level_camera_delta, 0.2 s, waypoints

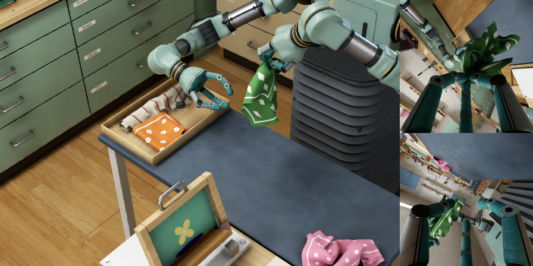R 11 1188 1479, 76 26 -59, 61 0 79, 50, tips 0 -33 146, 28 16 146, -29 16 147. L 129 954 1357, -45 74 50, 50 67 -55, 0, tips 0 11 145, 6 -4 142, -5 -4 142. Base. Camera 1324, -3 66 75, 100 5 0

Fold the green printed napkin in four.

R500500499500500500501t500500500i500500500m500500500 L501500499500500500500t500488494i488507492m512508492 B500500500
